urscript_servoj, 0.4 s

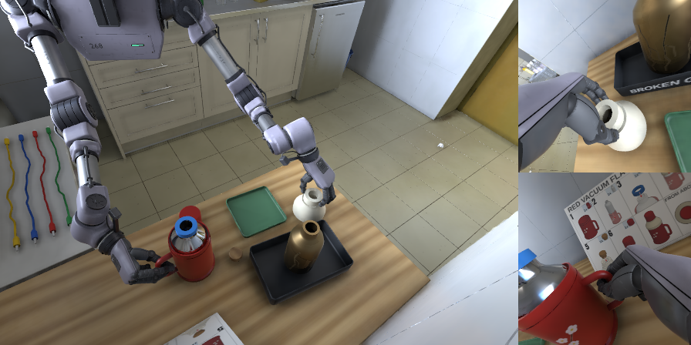R joints 49 -18 35 51 -36 4, 712 116 88, 3 91 -42, 100 -3 -1, 0, tips 15 46 123, 21 53 126, 5 44 124, -12 43 56, -28 41 51. L joints 19 34 84 11 -74 37, 547 563 82, 0 0 -100, -77 -64 0, 56, tips 15 -11 125, 24 -81 125, 5 -82 125, -11 -40 66, -27 -38 59. Torso joints 381. Base. Camera 1031 241 776, -65 18 -74, 19 98 7
servoj([0.8502, -0.3111, 0.6043, 0.8915, -0.6274, 0.0748]) # right
rq_move(255) # right
set_thumb([0.015, 0.046, 0.123]) # right
set_index([0.021, 0.053, 0.126]) # right
set_middle([0.005, 0.044, 0.124]) # right
set_ring([-0.012, 0.043, 0.056]) # right
set_little([-0.028, 0.041, 0.051]) # right
servoj([0.3358, 0.5895, 1.4659, 0.1898, -1.2974, 0.6421]) # left
rq_move(107) # left
set_thumb([0.015, -0.011, 0.125]) # left
set_index([0.024, -0.081, 0.125]) # left
set_middle([0.005, -0.082, 0.125]) # left
set_ring([-0.011, -0.040, 0.066]) # left
set_little([-0.027, -0.038, 0.059]) # left
set_torso([0.381])
set_base([0.000, 0.000, 0.0000])

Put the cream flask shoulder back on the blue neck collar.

servoj([0.8481, -0.3111, 0.6076, 0.8903, -0.6278, 0.0755]) # right
set_thumb([0.018, 0.070, 0.111]) # right
set_index([0.019, 0.034, 0.118]) # right
set_middle([0.005, 0.035, 0.119]) # right
set_ring([-0.012, 0.042, 0.056]) # right
servoj([0.3353, 0.5898, 1.4670, 0.1899, -1.2978, 0.6425]) # left
rq_move(158) # left
set_thumb([0.016, -0.028, 0.123]) # left
set_index([0.023, -0.072, 0.125]) # left
set_middle([0.005, -0.073, 0.124]) # left
set_ring([-0.011, -0.040, 0.064]) # left
set_little([-0.027, -0.038, 0.057]) # left
